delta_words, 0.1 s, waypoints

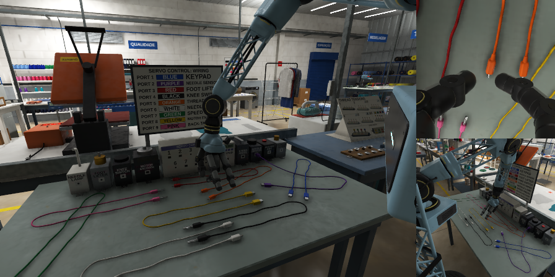R -13 381 728, -13 99 -7, 56 2 -83, 23, tips 0 -24 176, 30 125 156, 0 22 178, -30 123 159. Camera 451, 0 30 95, 100 1 0

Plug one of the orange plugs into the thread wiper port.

R left 5 down 8 near 3 tipaway 0 open 1t500500500i500500500m500500500r500502498
